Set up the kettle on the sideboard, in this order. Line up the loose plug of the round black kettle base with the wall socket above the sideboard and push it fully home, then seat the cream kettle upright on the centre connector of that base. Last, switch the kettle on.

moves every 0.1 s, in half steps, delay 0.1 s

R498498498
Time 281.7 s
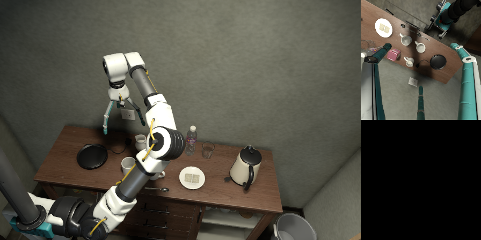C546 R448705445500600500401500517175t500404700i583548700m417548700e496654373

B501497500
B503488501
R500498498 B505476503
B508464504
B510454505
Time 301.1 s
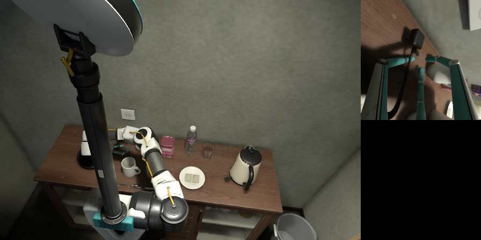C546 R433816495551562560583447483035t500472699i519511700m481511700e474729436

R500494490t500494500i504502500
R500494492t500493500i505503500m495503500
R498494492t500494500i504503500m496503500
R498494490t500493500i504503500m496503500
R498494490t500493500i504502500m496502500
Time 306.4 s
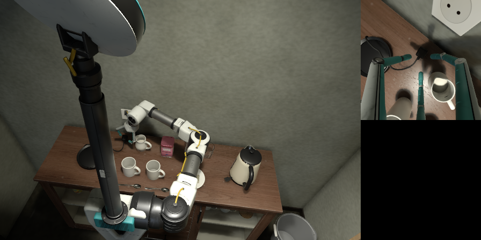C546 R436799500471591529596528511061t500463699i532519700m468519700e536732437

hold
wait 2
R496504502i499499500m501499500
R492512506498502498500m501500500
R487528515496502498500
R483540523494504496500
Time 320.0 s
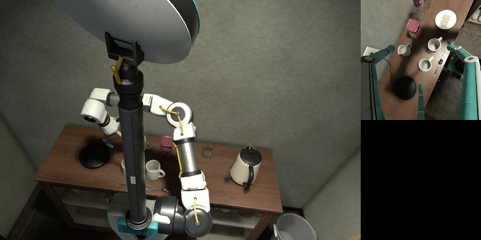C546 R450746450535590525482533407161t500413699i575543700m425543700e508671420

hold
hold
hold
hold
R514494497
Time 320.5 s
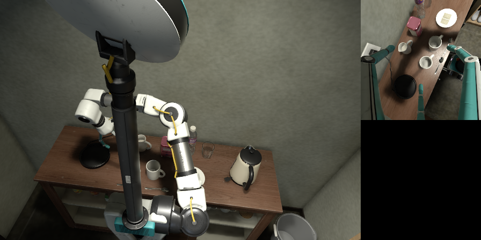C546 R444747450537589525483533407161t500413699i575543700m425543700e506671420

hold
hold
hold
hold
R508498498 B500500500
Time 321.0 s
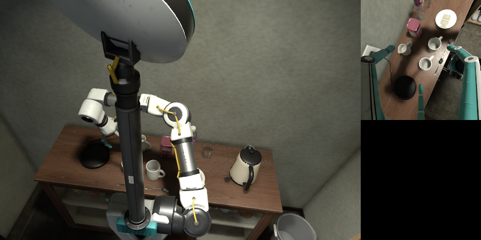C546 R446747450536590525483533407161t500413699i575543700m425543700e507671420

R524500497500502502500
R552500498498504504500
R578500499498506506500
R608500499496508508500
R630500499496512510500
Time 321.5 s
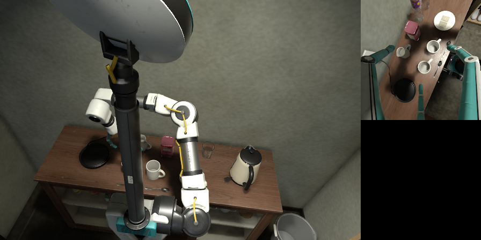C546 R457747450535591524479532408161t500413699i575543700m425543700e520670421

R644502498494512510500
R650502498494512510500
R652504498494512510500
R652502498494514510500
R652502496494514510500
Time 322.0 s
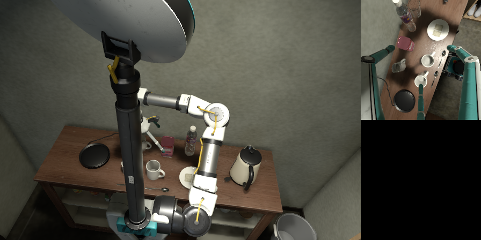C546 R486748450529594518469527409161t500413699i575543700m425543700e552672419

R650502496494514510500e652526446
R650502498496512510500
R650502498496512508500
R650502498496512508500
R650504498494512510500
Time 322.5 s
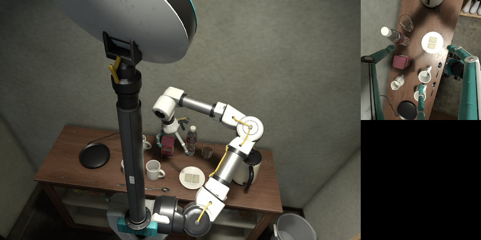C546 R514749450523596514460522411161t500413699i575543700m425543700e577677409

R650504498494512510500
R652504498494512510500e608552405
R652502498494514508500e598552404
R650502496496514510500
R650502496496512510500
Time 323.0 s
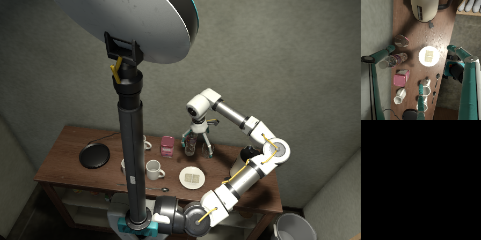C546 R544750450516598508451516414161t500413699i575543700m425543700e601687392

R650504498496512510500
R652502498496512508500
R650502498496512508500e545544422
R652502496494512508500
R650502496494512510500
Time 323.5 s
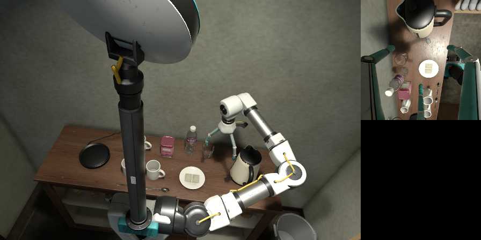C546 R575751450509599505443509418161t500413699i575543700m425543700e614698375

R650502498496514510500
R648504498496514508500
R634502496496512508500
R616502495496510506500
R586500496498506504500
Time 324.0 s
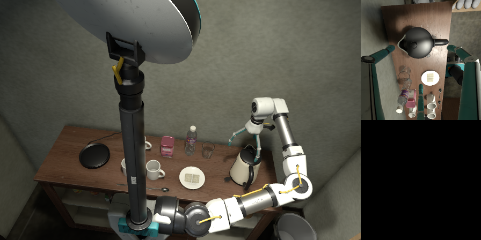C546 R604752449502600501436501423161t500413699i575543700m425543700e619705365

R558498498500504502500
R530496497
R512496497
hold
hold
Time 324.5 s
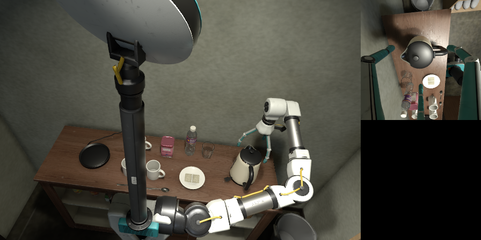C546 R614752449500600500434500425161t500413699i575543700m425543700e619706364

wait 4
R496496498
hold
hold
R496504500
R494514500
R494534502
R494554502t500503500i498499500m502499500e504512494
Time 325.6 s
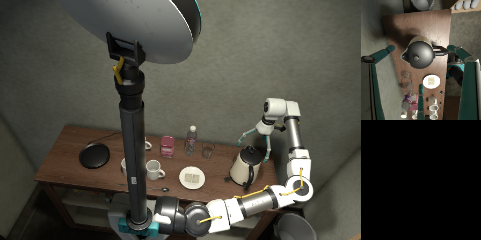C546 R614753449500600500434500425161t500413699i575543700m425543700e619706364

R492576504t500506500i496498500m504498500
R492592504i494497500m506497500
R494596502t500505500m504498500
R496590500500500500500t500505500i496498500m503498500
R496578498i496498500m503498500
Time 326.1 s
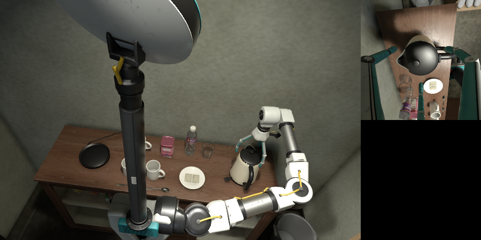C546 R613768450500600500434500425147t500420699i569540700m431540700e620710363

R498568496i497498500m503498500
R498552496t500510501i489493501m511493501
R498538498t500501500i499499500m501499500
R496520498
hold
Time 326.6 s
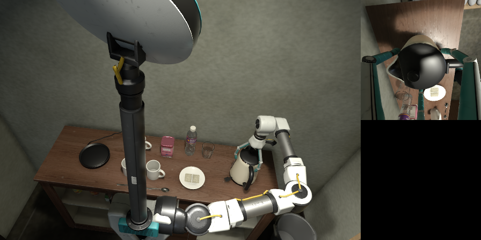C546 R613782450500600500434500425127t500429700i560535700m439535700e621714361

hold
Rt500503500i498499500m502499500
Rt500505500i496498500m504498500
Rt500505500i496498500
Rt500505500i496498500m504498500
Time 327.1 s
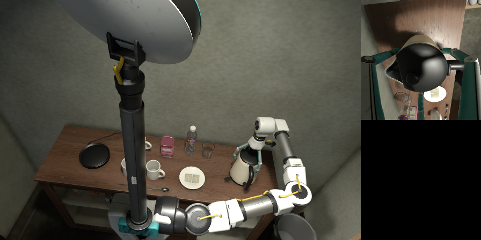C546 R613783450500600500434500425129t500430699i561535700m438536700e621715361

Rt500505500i496498500m504498500
Rt500501500i496498500m504498500
Ri496497500m504498500
Ri501500500m504498500
Ri501500500m504498500
Rt500510501i488493501m510494501
Rt500530499i463479497m534480497
Rt500549494i442466488m556467488
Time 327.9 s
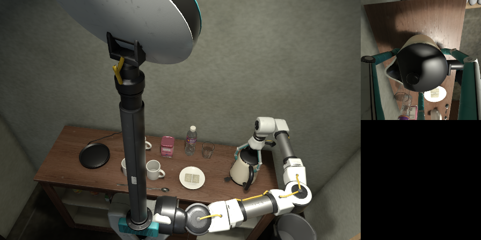C546 R613783450500600500434500425119t500433699i557533700m444532700e621714361

Rt500554492i436462484m563463483
Rt500552493
Rm562462483
Ri438461484
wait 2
R498488496
R498476496
R496450492
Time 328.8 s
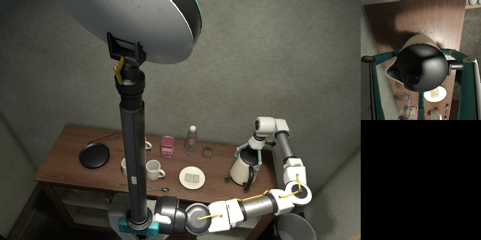C546 R613783450500600500434500425117t500434699i556534700m445533700e621714361

R494420488
R481386487i438460484m561461483
R467370485e494466506
R439362487e491458514
R411374490e487456527
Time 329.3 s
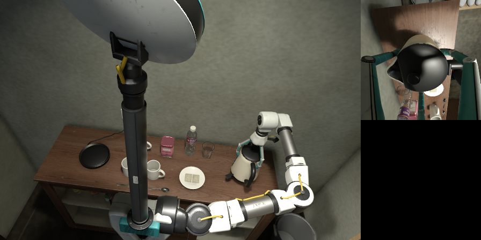C546 R612770449500600501434500425117t500434699i556534700m446533700e621712360

R386396491e485460533
R372420495e484464539
R364438496498496500500e482466543
R358452498498494500500i438460484m561460484e480466545
R356462498498490500500e476466551
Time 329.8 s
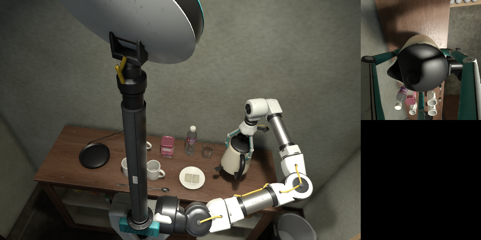C546 R588751448501600501435501424117t500434699i556534700m446533700e617702368

R354468500498486502500e472466555
R354474500498482502500e468466559
R352480500498480502500e465468564
R354484500498478500500e459470570
R356488500498478500500e455466568
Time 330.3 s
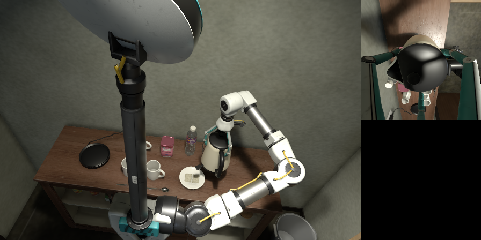C546 R562748448500600500442501418117t500434699i556534700m446533700e612696378

R370488499498480500500e457474564
R390488499500482502500e460476552
R418488497500486502500m560459483e472486537
R444488498e479490525
R468488497498496500500e489498516
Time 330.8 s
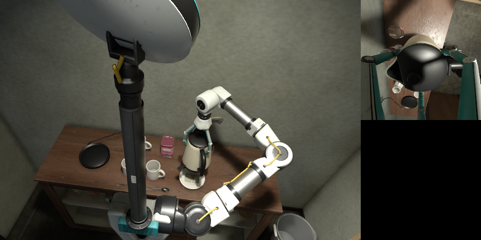C546 R538748449500600501454501411117t500434699i556534700m445533700e603690391

Re494496506
Ri439459484
hold
hold
hold
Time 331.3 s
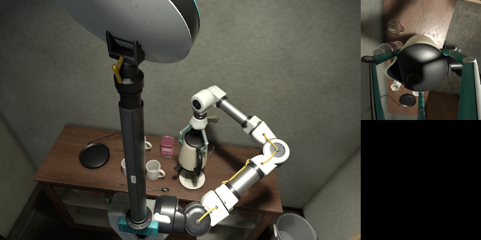C546 R534748449500600500455500410117t500434699i556533700m445532700e601689393

B500502500
B500510500
B500521500
B499533500
B499543500
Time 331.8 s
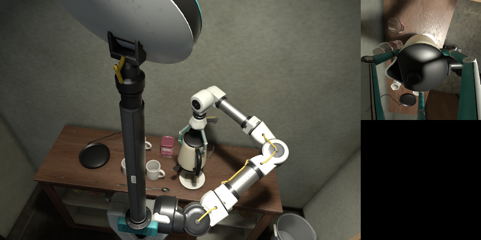C546 R532748449499600500455500411117t500434699i556533700m445532700e597689394

B499551499
B500557499
Ri440459484 B499562500
R500490498498500500500 B499564500
B499564500
